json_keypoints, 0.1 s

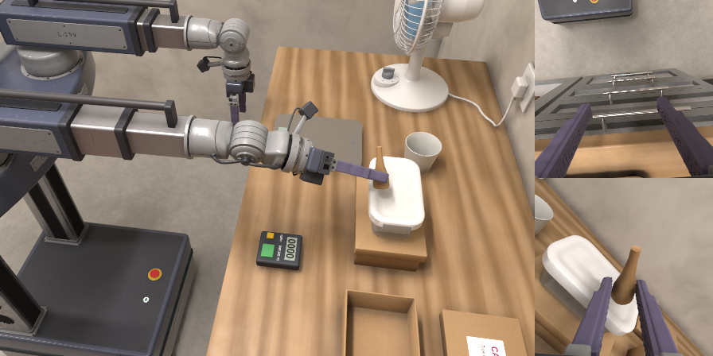R 834 -147 1078, 96 7 -28, 24 -73 64, 28. L 516 170 907, 0 0 -100, 0 100 0, 80. Camera 722 -734 1690, -10 67 -74, 99 14 0
{"right": {"points": [719.4, -155.3, 1111.7, 828.2, -129.1, 1062.2, 840.0, -164.3, 1092.9]}, "left": {"points": [516.3, 169.9, 1027.3, 516.2, 219.9, 907.3, 516.2, 119.9, 907.3]}}

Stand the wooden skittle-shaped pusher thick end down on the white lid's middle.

{"right": {"points": [730.1, -149.6, 1111.6, 839.7, -121.2, 1065.7, 849.6, -159.4, 1088.4]}, "left": {"points": [516.1, 169.7, 1027.4, 516.0, 219.8, 907.4, 516.0, 119.8, 907.4]}}
